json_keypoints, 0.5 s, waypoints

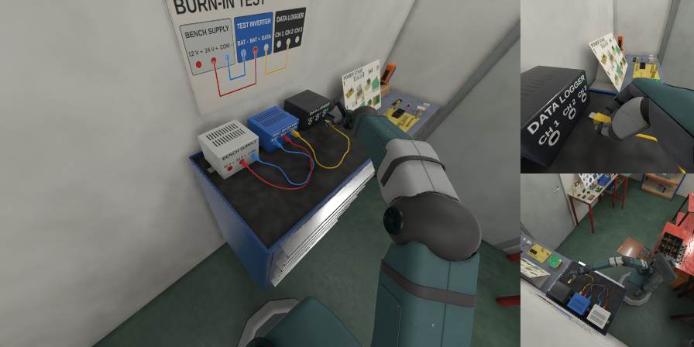R 599 590 1011, -3 68 -73, 100 5 0, 4, tips 16 34 124, 16 61 125, 7 45 63. Base. Head 55 50. Camera -16 236 1441, 37 53 -77, 82 -57 0
{"arm": {"points": [602.6, 508.5, 1098.3, 586.7, 589.7, 1010.6, 610.6, 590.9, 1010.6], "thumb": [15.7, 34.0, 123.7], "index": [15.6, 61.0, 125.0], "middle": [6.8, 45.1, 63.2]}, "base": [0.0, 0.0, 0.000], "head": [0.960, 0.871]}

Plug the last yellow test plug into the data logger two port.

{"arm": {"points": [599.6, 523.6, 1091.6, 584.4, 606.1, 1005.2, 604.4, 607.3, 1005.2], "thumb": [16.7, 39.9, 122.7], "index": [16.5, 54.3, 123.1], "middle": [6.8, 45.2, 63.7]}, "head": [0.958, 0.871]}
